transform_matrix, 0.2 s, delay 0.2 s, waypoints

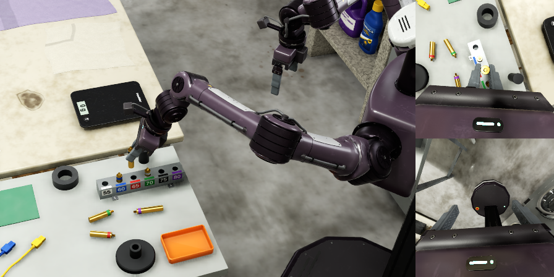R 373 46 273, 0 0 -100, 0 -100 0, 110. L 640 393 131, 44 21 -87, 42 -91 0, 15. Camera -92 1462 1450, 31 -65 -70, -87 -49 6
right matrix: 1.000 0.000 -0.002 0.373 0.000 -1.000 -0.002 0.046 -0.002 0.002 -1.000 0.273; gripper: 0.110
left matrix: 0.792 0.423 0.440 0.640 0.368 -0.906 0.208 0.393 0.486 -0.003 -0.874 0.131; gripper: 0.015

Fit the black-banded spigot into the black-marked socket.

right matrix: 1.000 0.000 -0.001 0.373 0.000 -1.000 -0.001 0.046 -0.001 0.001 -1.000 0.273
left matrix: 0.795 0.423 0.435 0.593 0.372 -0.906 0.202 0.333 0.479 0.001 -0.878 0.121; gripper: 0.000
